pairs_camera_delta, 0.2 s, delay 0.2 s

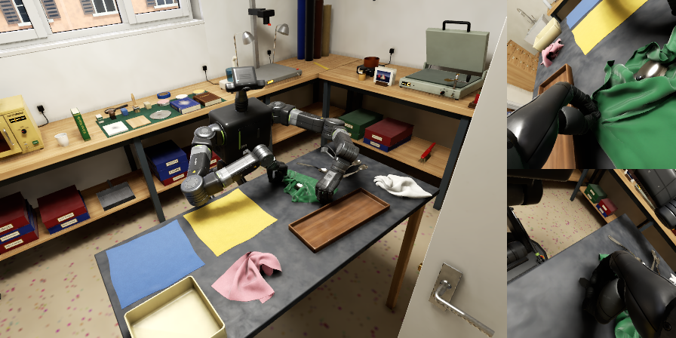R 103 53 1413, 8 84 54, 59 -48 65, 2, tips 18 34 106, 18 57 108, 6 44 69, -10 41 62, -22 40 56. L 291 128 1256, 7 84 54, 81 -37 46, 0, tips 16 -50 122, 24 -50 124, 6 -49 124, -10 -43 56, -22 -42 51. Base. Camera 823, -8 -84 -54

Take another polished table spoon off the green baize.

R: position x=-8 y=-1 z=-3 rotation rx=+0.0 ry=-0.5 rz=-0.2 grip=-1 thumb thumb_x=+1 thumb_y=+3 thumb_z=-2 index index_x=+1 index_y=-4 index_z=-2 middle middle_x=+0 middle_y=+0 middle_z=+0 ring ring_x=+0 ring_y=+0 ring_z=+0 little little_x=+1 little_y=+0 little_z=-1 | L: position x=+2 y=+7 z=+4 rotation rx=+0.2 ry=+0.1 rz=-0.3 thumb thumb_x=+4 thumb_y=-26 thumb_z=-15 index index_x=-5 index_y=+13 index_z=-6 middle middle_x=-2 middle_y=+13 middle_z=-8 ring ring_x=+0 ring_y=+1 ring_z=+1 little little_x=+0 little_y=+0 little_z=+0 | base forward=+0 left=+0 turn_left=+0.0
